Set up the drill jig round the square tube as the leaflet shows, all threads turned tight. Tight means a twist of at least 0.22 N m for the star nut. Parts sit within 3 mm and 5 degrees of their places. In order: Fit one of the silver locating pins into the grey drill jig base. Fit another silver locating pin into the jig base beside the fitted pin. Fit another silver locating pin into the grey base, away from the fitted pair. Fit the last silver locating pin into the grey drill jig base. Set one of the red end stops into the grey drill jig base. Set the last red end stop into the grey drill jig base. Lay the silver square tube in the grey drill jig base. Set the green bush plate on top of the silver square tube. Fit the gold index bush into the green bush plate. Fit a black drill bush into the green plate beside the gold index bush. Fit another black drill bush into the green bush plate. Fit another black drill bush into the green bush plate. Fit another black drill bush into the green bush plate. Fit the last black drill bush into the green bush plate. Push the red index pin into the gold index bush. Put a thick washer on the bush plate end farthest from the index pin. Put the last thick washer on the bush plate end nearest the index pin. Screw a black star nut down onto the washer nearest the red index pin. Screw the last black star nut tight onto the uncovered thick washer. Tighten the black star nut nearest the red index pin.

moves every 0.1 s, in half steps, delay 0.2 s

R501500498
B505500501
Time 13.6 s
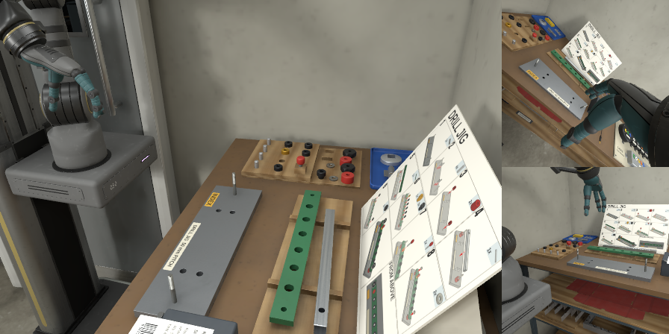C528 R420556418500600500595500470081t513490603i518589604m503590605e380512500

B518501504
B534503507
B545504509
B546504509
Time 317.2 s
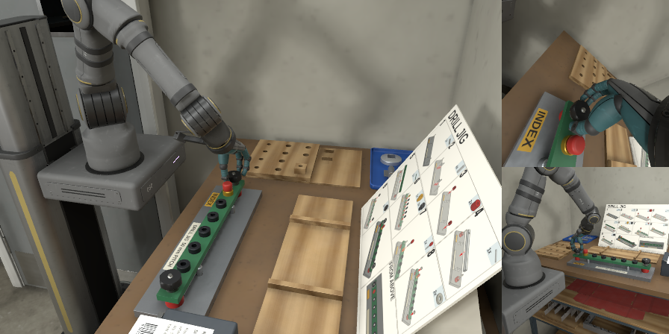C528 R487614454500600500555500583042t513512604i520566605m505567605e422517459

hold
Rt500503500i500498500m500498500
Rt500505500i500496500m500496500
Ri500496500
Rt500504500i500496500m500496500
Rt500501500i500496500m500496500
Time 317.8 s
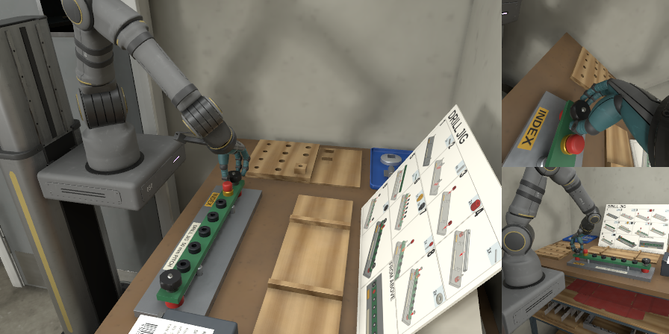C528 R487614454500600500554500584039t513514604i520565605m505565605e422517459

Rt500499500m500496500
Ri500501500m500496500
Rm500496500
Rt501506500i499498500m500499500
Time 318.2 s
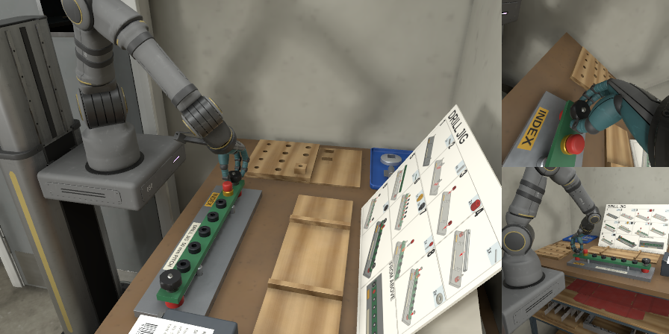C528 R487614454500600500554500584033t512515604i521561605m505560605e422517459

Rt501514497i499494499m500496498
R500500500500504500500t501512498
R502500501500534500500t501512498i499495499m500495498
R502498501500570500500t501514497i499493499m500493498
R502498501500598500500t502517496i499493499m500492498
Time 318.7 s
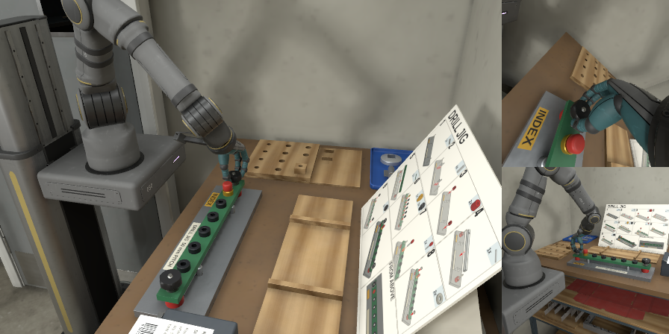C528 R487614454500600500555500583030t512517604i520560605m505559605e422517459

R501500498500610500500t504520495i499493498
R501500498500598500500t508523494i499492498m499491497
R498500499502578501500t511525493i498490498m499491497
R499500502502550501500t513524493
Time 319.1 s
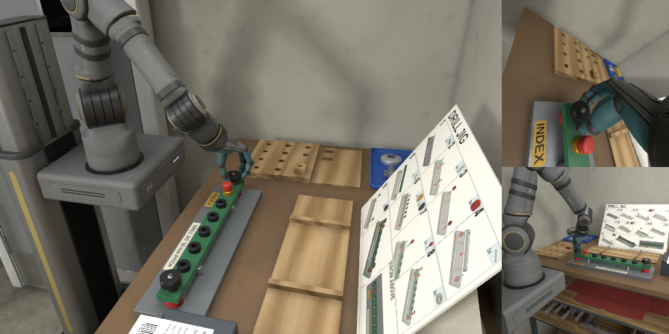C528 R487614454500600500588500548028t506518604i520558605m506557604e418513467

Rt514524493
Rt515523493i498490497
R499498504t516523494
hold
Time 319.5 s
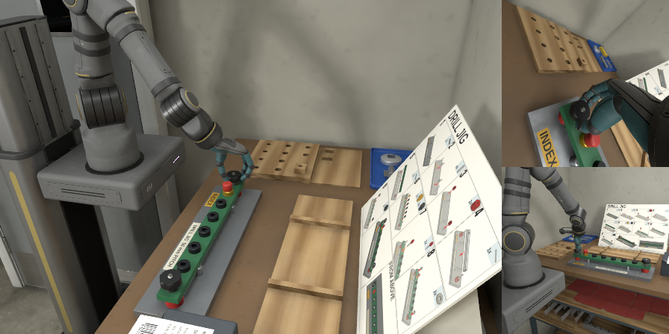C528 R487614453500600500597500523025t504520603i520558605m505557604e416512474

Rt517523493i498489497
Rt513517496i498492498m500493498
Rt505506499i499497499m500498499
Rt500499500i500501500m500501500
Rt500499500i500501500m500501500
R500500503t501498500i500502500m500501500
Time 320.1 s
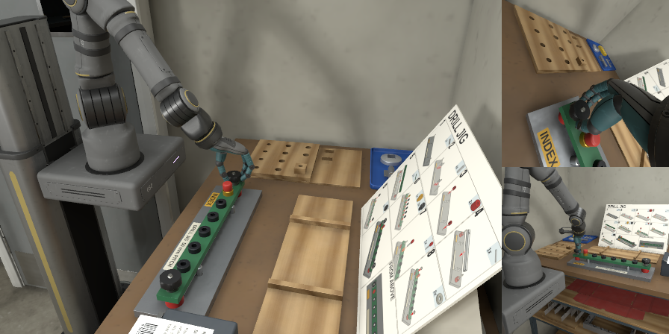C528 R487614453500600500597500522026t504519603i521559605m505557605e415512474

Rt501498500i500503500m500502500
Rt503494500i500506500m500505500
Rt507492501i500506500m501509500
Rt507495501i499504500m501506500
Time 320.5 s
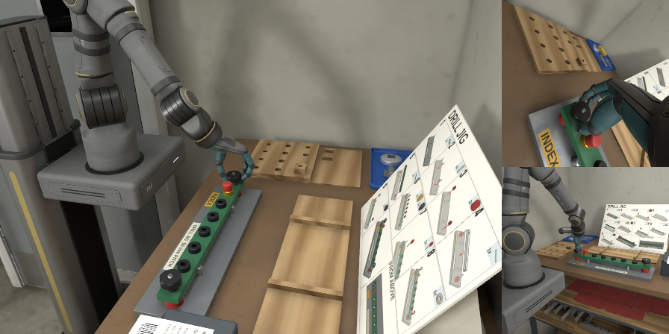C528 R487614454500600500598500522032t503516603i521561605m505560605e415512475

Rt505499501
R501496498t503501500
R501484498t502501500
R500468500
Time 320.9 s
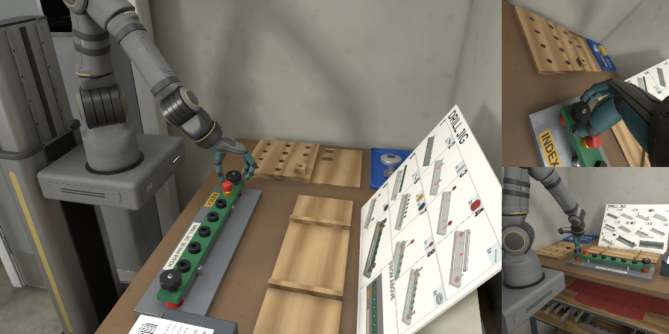C528 R487614454500600500598500522044t510510604i520567605m505567605e415512475

R497444500
R490426503
R478416505
R463418509
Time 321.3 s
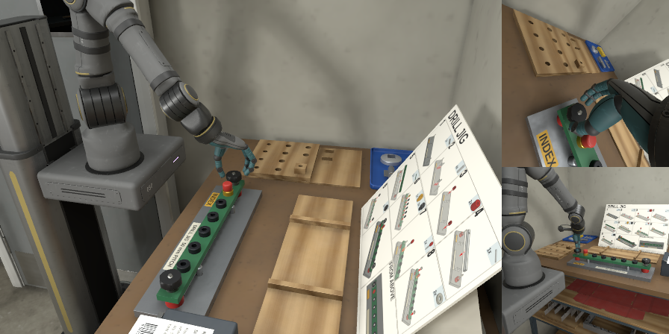C528 R487610454500600500598500522043t512511604i520567605m505567605e414511478

R456428511e463512598
R457442512
R465460508
R475472506
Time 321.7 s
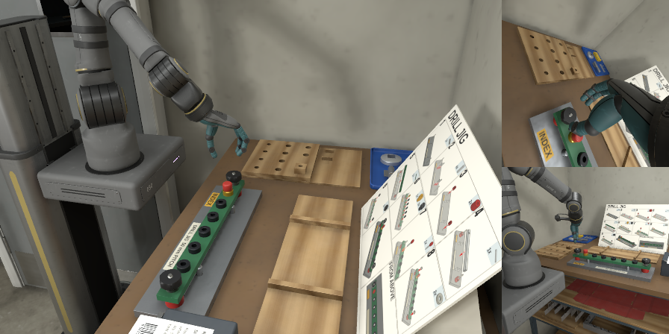C528 R482597455500600500598500522043t512511604i520567605m505567605e407512493

R486484502500500500500
R494492501
hold
hold
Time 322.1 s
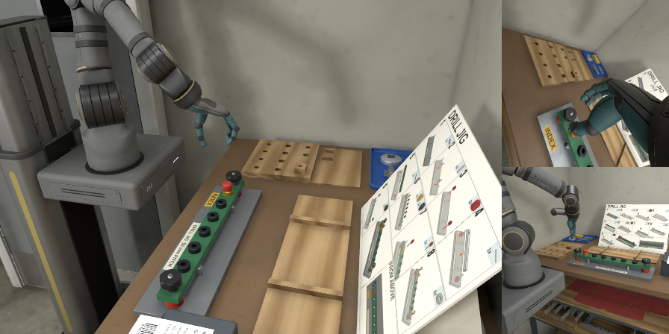C528 R477592457500600500598500522043t512511604i520567605m505567605e405514501

hold
hold
hold
hold
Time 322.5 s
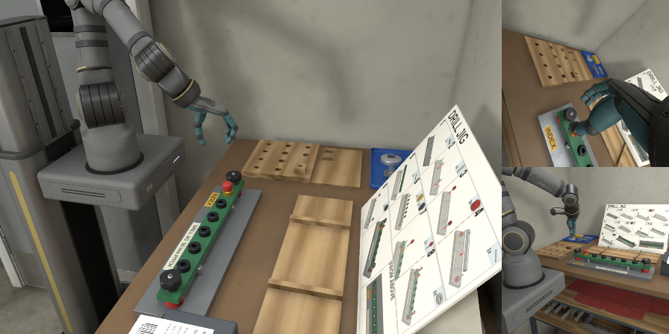C528 R477591457500600500598500522043t512511604i520567605m505567605e404514502

hold
hold
hold
hold
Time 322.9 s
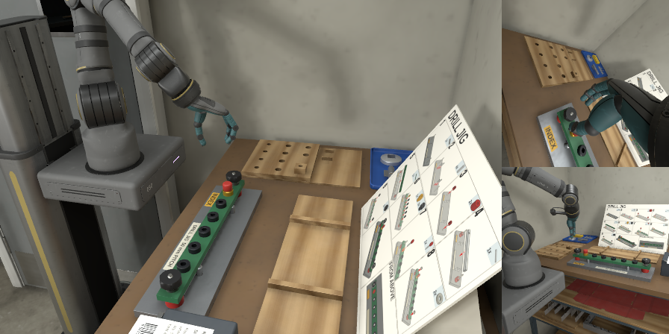C528 R477591457500600500598500522043t512511604i520567605m505567605e404514502

done
